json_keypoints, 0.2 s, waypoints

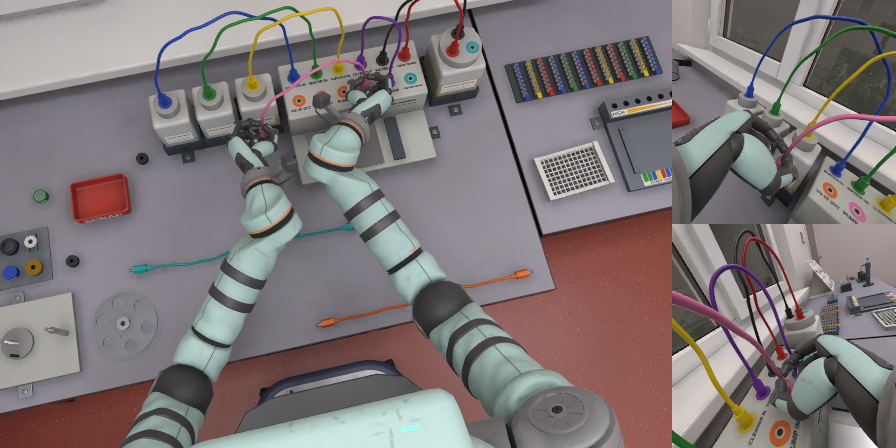R 681 -179 851, 90 1 -44, 0 -100 -3, 0, tips 14 31 90, 17 45 92, 5 38 53. L 623 9 870, 73 -53 -44, -57 -82 3, 0, tips 15 -32 90, 16 -46 92, 6 -38 53. Base. Camera 188 -15 1801, 25 -6 -97, -22 -98 0
{"right": {"points": [573.5, -180.3, 904.1, 681.4, -169.1, 851.7, 681.3, -189.1, 851.2], "thumb": [13.9, 30.9, 90.1], "index": [16.5, 45.0, 91.6], "middle": [5.5, 37.7, 53.5]}, "left": {"points": [535.8, 72.2, 922.9, 617.3, 0.6, 870.8, 628.8, 17.0, 870.1], "thumb": [14.6, -32.0, 90.1], "index": [15.5, -46.2, 91.7], "middle": [5.6, -37.9, 52.7]}, "base": [0.0, 0.0, 0.000]}

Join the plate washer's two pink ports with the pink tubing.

{"right": {"points": [575.6, -184.8, 901.2, 683.4, -173.7, 848.6, 683.3, -193.7, 848.1], "thumb": [15.2, 36.1, 88.1], "index": [16.9, 39.7, 88.7], "middle": [5.5, 36.9, 54.1]}, "left": {"points": [535.3, 72.1, 923.0, 616.8, 0.4, 870.8, 628.3, 16.8, 870.2], "thumb": [15.6, -36.5, 87.9], "index": [16.3, -41.7, 89.5], "middle": [5.6, -38.0, 52.7]}, "base": [0.0, 0.9, 0.000]}
